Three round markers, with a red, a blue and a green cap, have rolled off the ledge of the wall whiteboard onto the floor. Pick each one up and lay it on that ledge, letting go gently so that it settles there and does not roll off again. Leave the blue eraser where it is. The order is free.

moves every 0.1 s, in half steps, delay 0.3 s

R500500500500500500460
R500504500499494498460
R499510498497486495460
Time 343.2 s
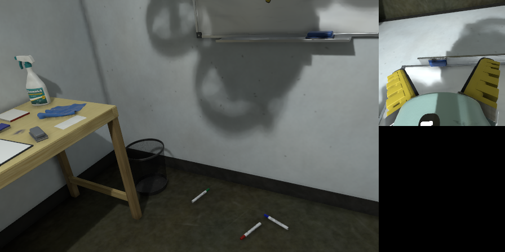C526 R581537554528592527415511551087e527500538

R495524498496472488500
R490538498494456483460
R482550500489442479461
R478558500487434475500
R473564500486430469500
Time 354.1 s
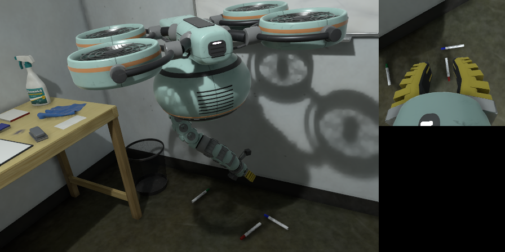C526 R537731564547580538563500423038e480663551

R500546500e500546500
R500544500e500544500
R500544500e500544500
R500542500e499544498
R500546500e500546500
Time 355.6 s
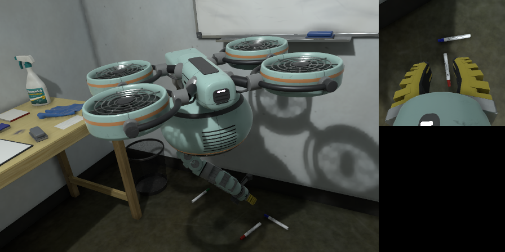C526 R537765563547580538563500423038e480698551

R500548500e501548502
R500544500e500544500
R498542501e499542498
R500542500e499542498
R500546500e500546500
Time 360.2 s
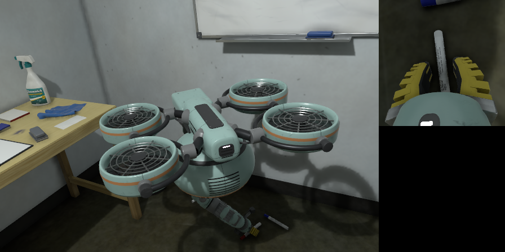C526 R538814563547580538563500423038e483746552

hold
hold
hold
R498500501
hold
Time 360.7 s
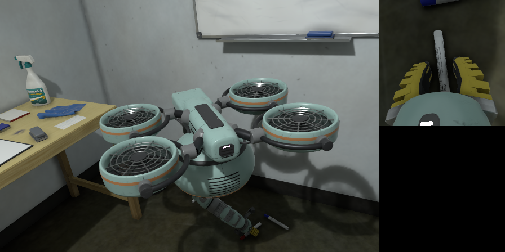C526 R538814563546580538563500423038e483746552

R498500501500500500470
hold
hold
hold
hold
hold
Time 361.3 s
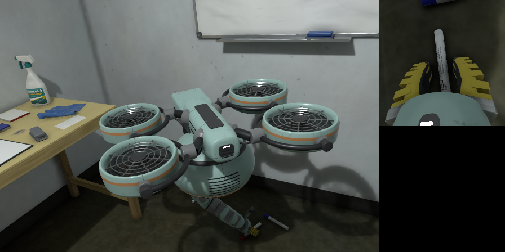C526 R538814563546580538563500423038e483746552

hold
hold
hold
hold
R501496497
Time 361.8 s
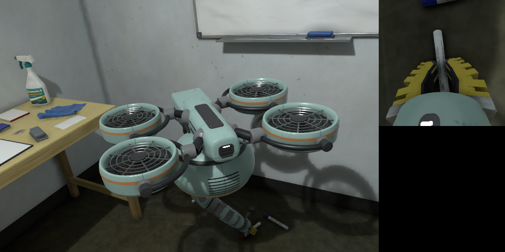C526 R538814563546580538563500423014e483746552

R501488497500500500497
R502472499500500500497
R503458501
R501458502
R498478501
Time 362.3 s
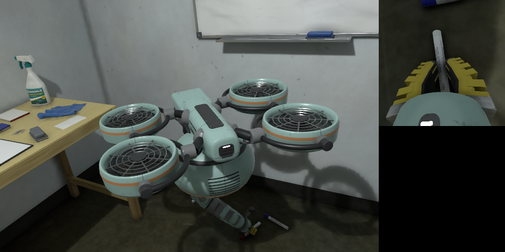C526 R538813563546580538563500423013e483745552

hold
hold
R501500502
hold
hold
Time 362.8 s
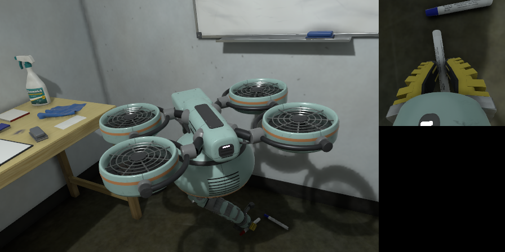C526 R538806563546580538563500423013e480741549

R500500500
hold
hold
R500498500
R500494500
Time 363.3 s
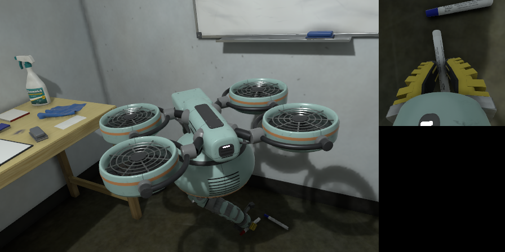C526 R538806563546580538563500423013e480742549

R500488500e500488500
R500480500e501480502
R500472500e502470504
R500468500e501466502
R500460500e500460500
R500454500e499456498
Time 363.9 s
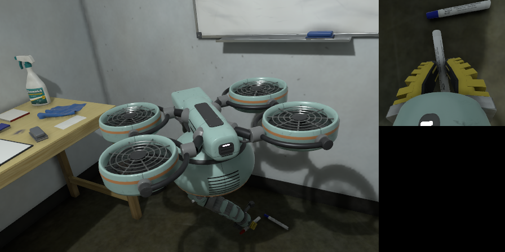C526 R538804563546580538563500423013e480739549

R500448500e496450497
R500446500e496450497
R500450500e497454499
R501456502e500456500
R501456502e500456500
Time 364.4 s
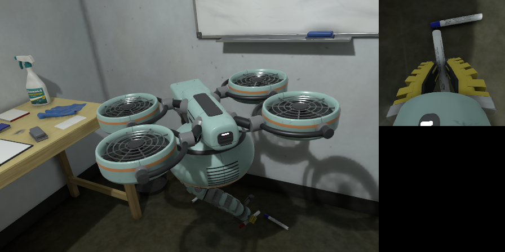C526 R538793563546580538563500423013e479729549

R501454502e500456500
R500458500e500458500
R500462500e502460499
R500462500e502460499
R500456500e500458500
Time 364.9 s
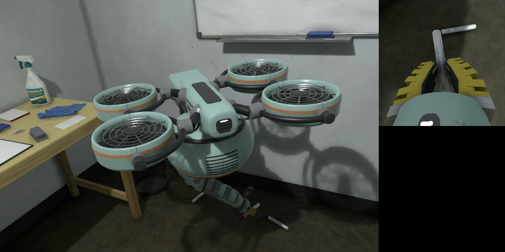C526 R538781563546580538563500423013e479717549

R500456500e500456500
R500458500e501458502
R500456500e500456500
R500454500e500456500
R500456500e500456500
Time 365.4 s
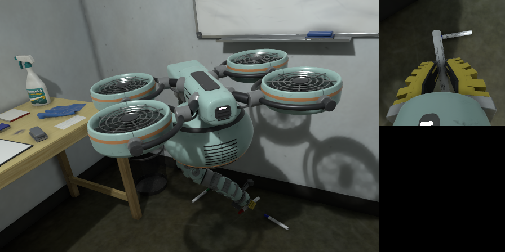C526 R538770563546580538563500423013e479707549

R500458500e501458502
R500458500e501458502
R500454500e500454500
R500454500e500454500
R500456500e502456499
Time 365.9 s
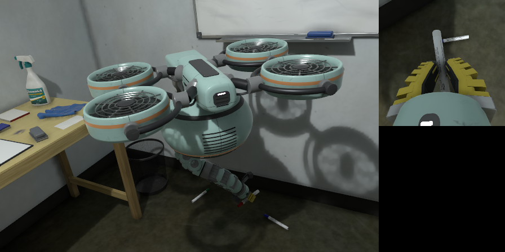C526 R538760563546580538563500423013e479696549

R500458500e500458500
R501458502e500458500
R500458500e500458500
R500456500e500456500
R500456500e500456500
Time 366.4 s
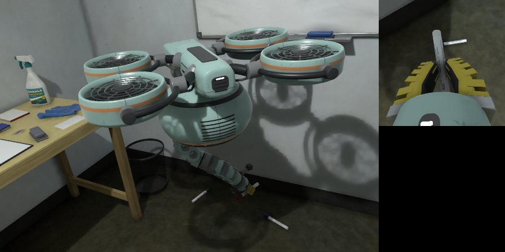C526 R538748563546580538563500423013e479684549

R500454500e500456500
R500458500e500458500
R500460500e500458500
R500460500e502458499
R500454500e500454500
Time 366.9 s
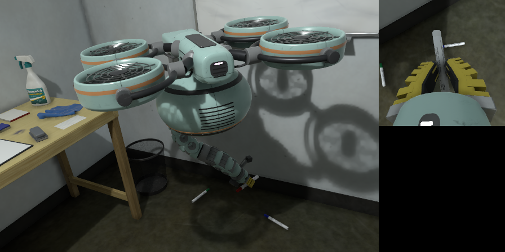C526 R538737563546580538563500423013e479674549

R500452500e500454500
R500454500e500456500
R500458500e500458500
R500458500e500458500
R500458500e500458500
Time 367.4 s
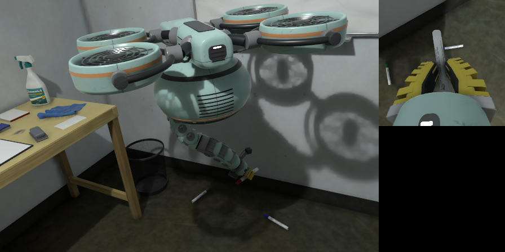C526 R538726563546580538563500423013e479662549

R500458500e500458500
R500460500e501458502
R502460499e503458501
R501464502e504460503
R501470502e504466503
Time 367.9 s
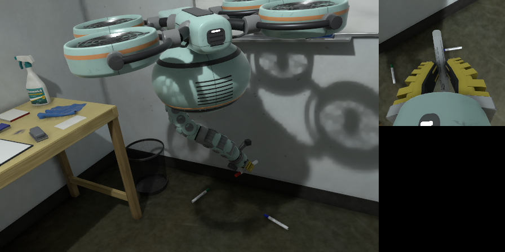C526 R538716563546580538563500423013e479652549

R500478500e502474504
R499484498e501484502
Re497490499
hold
hold
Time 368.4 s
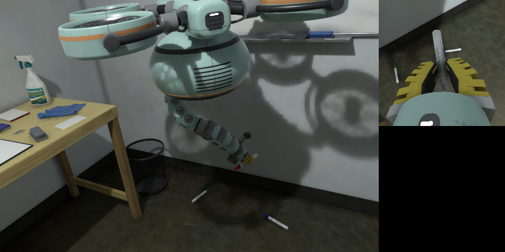C526 R538707563546580538563500423013e480643549

R500498500
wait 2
R500498500
R500494500e500494500
R500486500e500486500
R500476500e500476500
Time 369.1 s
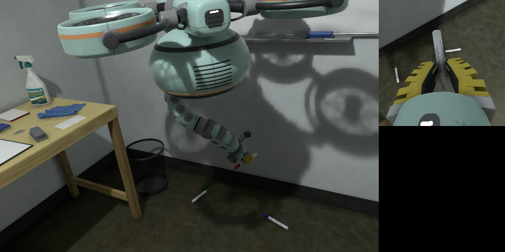C526 R538706563546580538563500423013e480642549

R500468500e500468500
R500460500e500460500
R500452500e499454498
R500444500e496450497
R500446500e496452497
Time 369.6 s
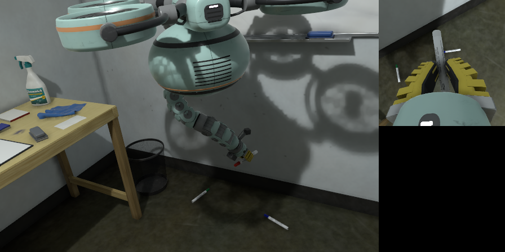C526 R538702563546580538563500423013e480637549

R501452502e499456498
R501460502e502460499
R503460501e500458500
R500460500e501460502
R500458500e501458502
